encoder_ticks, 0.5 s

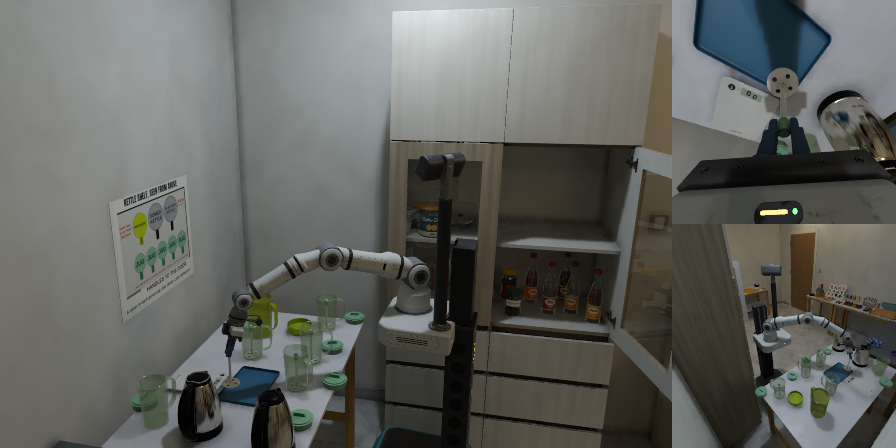R joints -38 67 49 -1 47 0, 687 493 194, 23 18 -96, -63 78 -1, 17. Torso joints 600. Base. Camera -351 2201 1255, 31 -91 -27, -95 -33 -1
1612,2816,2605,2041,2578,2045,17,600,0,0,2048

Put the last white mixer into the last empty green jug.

1689,2654,2798,2043,2549,2048,1,600,0,0,2048
